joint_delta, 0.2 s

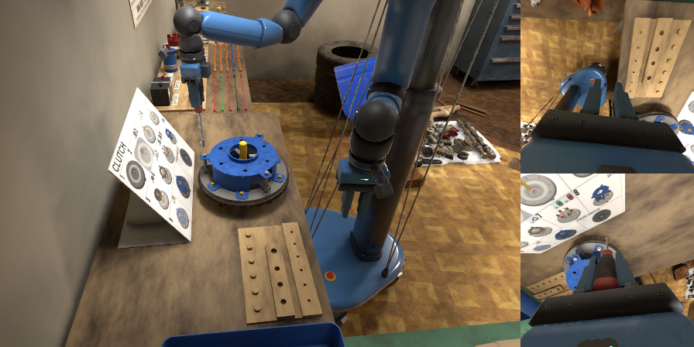R joints -26 35 72 0 -108 -141, 573 31 258, -1 0 -100, -22 -98 0, 31. L joints 61 -9 122 0 -112 -159, 223 472 202, 1 2 -100, 99 -14 1, 24. Torso joints 836. Base. Camera 491 995 742, -9 -78 -63, -99 10 1

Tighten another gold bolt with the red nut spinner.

R499497508499496501470 L504499502501500497500 B521503500
